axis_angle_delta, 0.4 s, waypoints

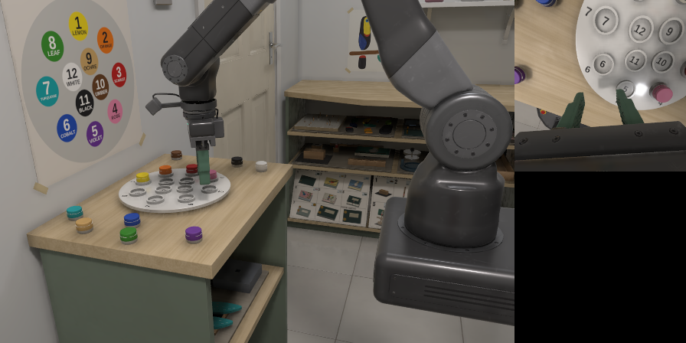R 529 -25 69, 0 0 -100, 50 -87 0, 46. Base. Camera 136 750 383, 32 -89 -34, -94 -33 -3

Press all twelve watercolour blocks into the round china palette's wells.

position: -4.8 14.7 -1.0; rotation: 0.53 0.84 -0.10 0.4
base: 0.0 0.0 0.0
